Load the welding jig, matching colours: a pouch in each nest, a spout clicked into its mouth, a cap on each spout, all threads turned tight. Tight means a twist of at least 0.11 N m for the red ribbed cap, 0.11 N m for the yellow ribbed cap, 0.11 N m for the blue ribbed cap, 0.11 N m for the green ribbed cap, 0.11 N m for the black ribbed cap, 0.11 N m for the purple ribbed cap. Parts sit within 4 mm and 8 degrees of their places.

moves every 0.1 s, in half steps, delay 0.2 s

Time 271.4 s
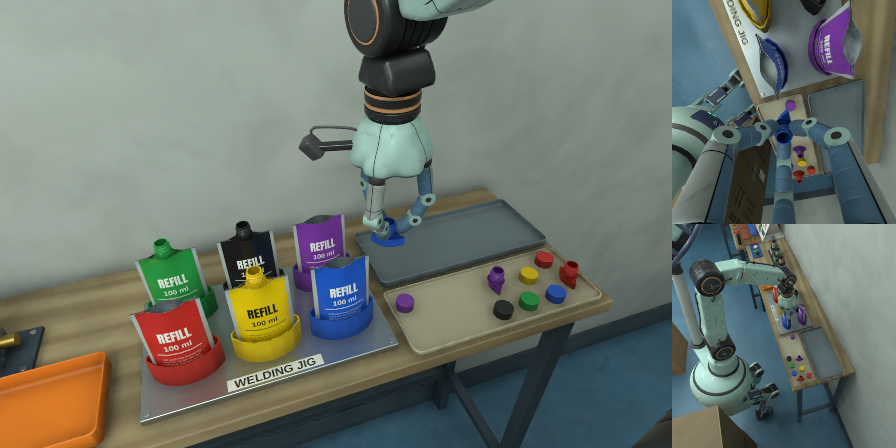C536 R511580362500600501542499591014t500485645i513508646m487507646e554482295

R451516484499458502500
R480522493499478502500
R494514498
hold
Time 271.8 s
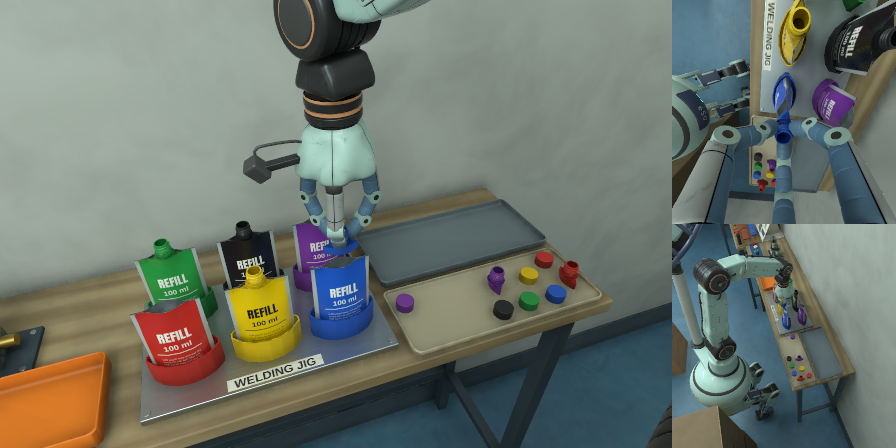C536 R498579358501600500508500600014t500485645i513508646m487507646e551483298

R500502500500500500500
hold
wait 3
R500506500500494500500
R502514501500488500500
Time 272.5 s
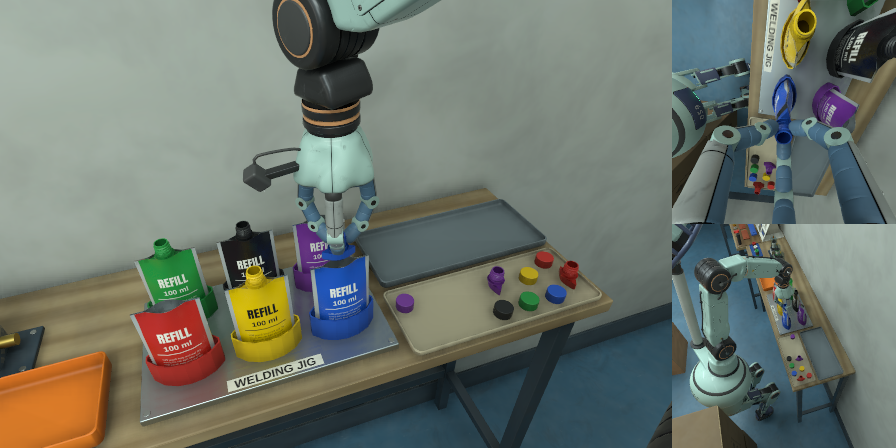C536 R498581358500600500504500600014t500485645i513508646m487507646e550483299

R502522501500490500500
R500524500
R501530498
R501534498
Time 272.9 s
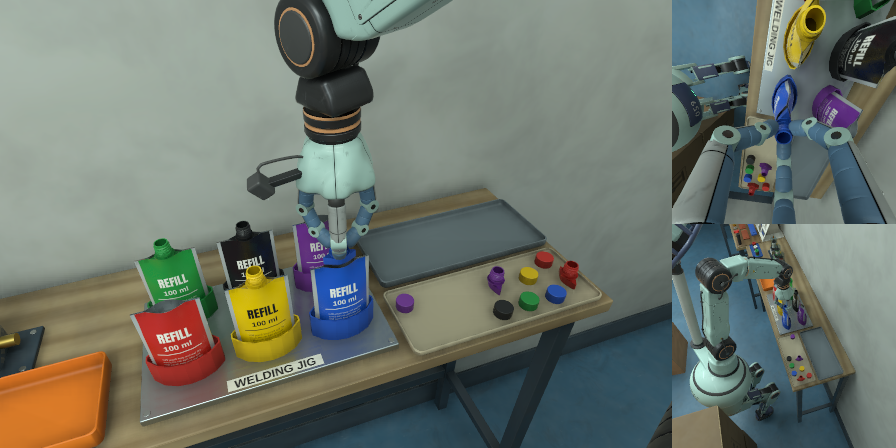C536 R498584358500600500498500600014t500485645i513508646m487507646e549484300

R500534500
R500542500
R500542500
R500536500
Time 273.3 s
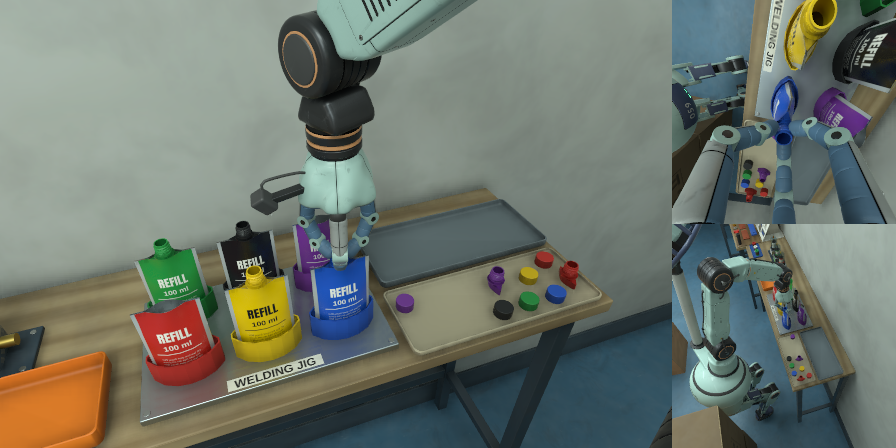C536 R498588358500600501498499600014t500485645i512508645m487507645e548484301

R500520500
R500502500
R500500500
hold
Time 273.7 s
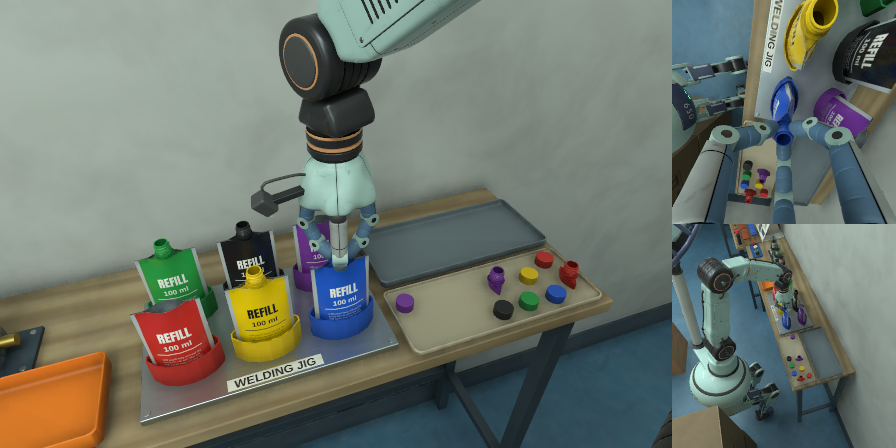C536 R498588358500600501498499600014t500485645i512508644m487507644e548484301

hold
R500500500t500522487i473484480m527484480
Rt500508497i490494495m510494495
R500498500t500499500i501500500m499500500
Rt500497500i502501500m498501500
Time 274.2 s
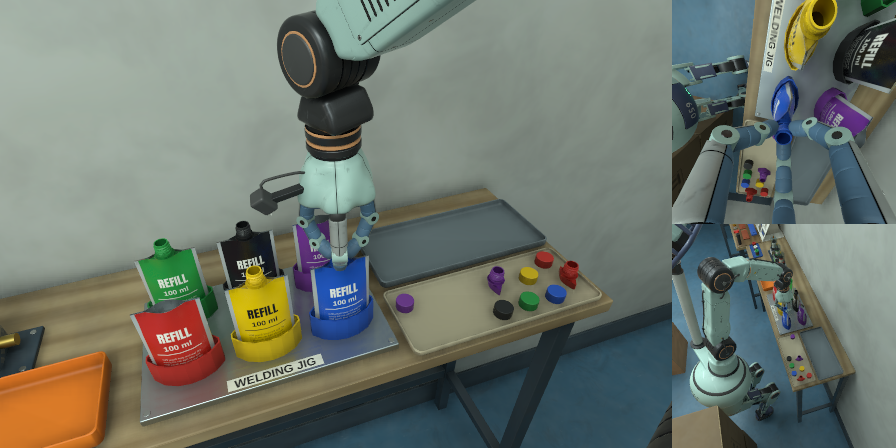C536 R498588358500600500498500600014t500484645i513508645m487507645e548484301

R500498500t500496500i504502500m497502500
R500494500t500490500i509505500m491506500
R500480500i509505501m491506501
R504466501500498500500t500494501
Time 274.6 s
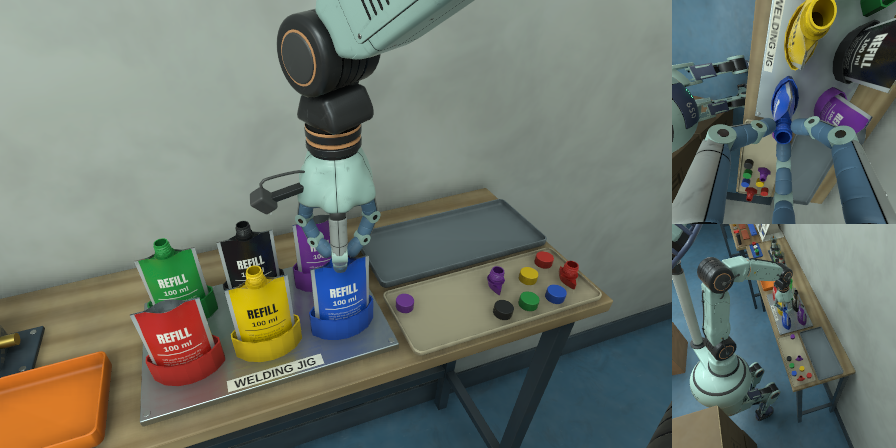C536 R498588358500600500498500600021t500481646i515509645m484508646e548484301

R522462508500492500500m497502501
R544466514500484500500
R567490521500468500500
R584514525500454500500
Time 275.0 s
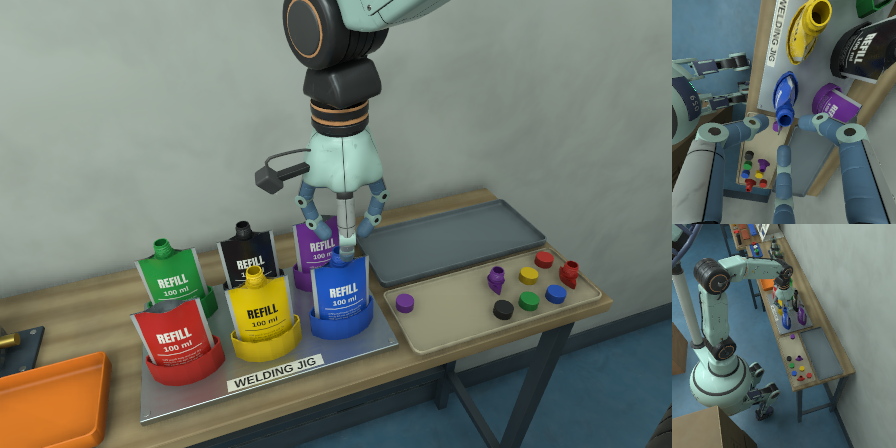C536 R501581359500600500494500600040t500472647i524514646m476514647e551483298

R590532528500448500500
R593540527501446498500
R591544526500446497500
R590546525500446497500
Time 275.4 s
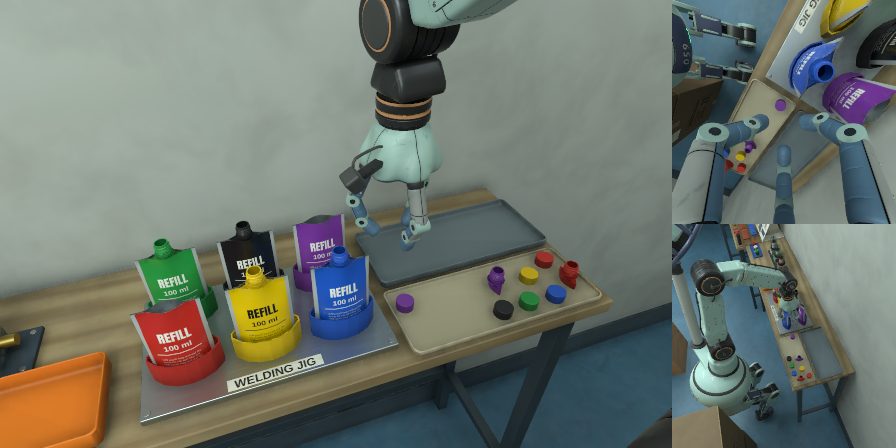C536 R519584364499600500461500592040t500472647i524514646m476514647e553482295

R588546526501446498500
R590546528501446498500
R591548526501446498500
R588548526500446500500
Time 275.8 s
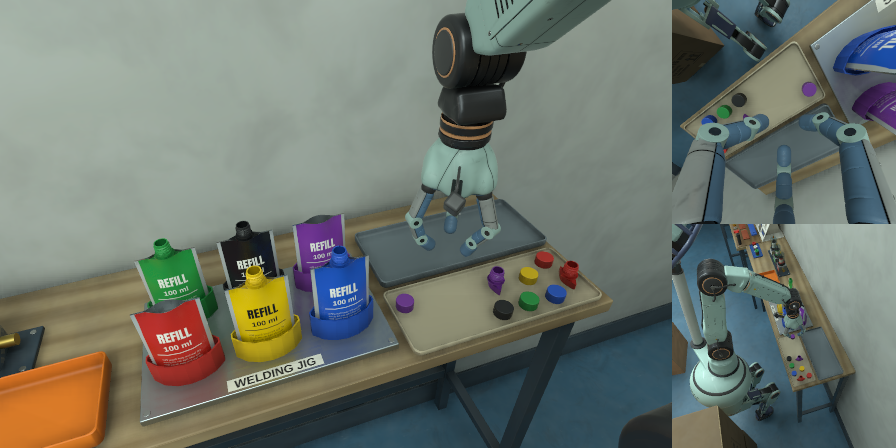C536 R538594370499600500428500569040t500472647i524514646m476514647e552483298

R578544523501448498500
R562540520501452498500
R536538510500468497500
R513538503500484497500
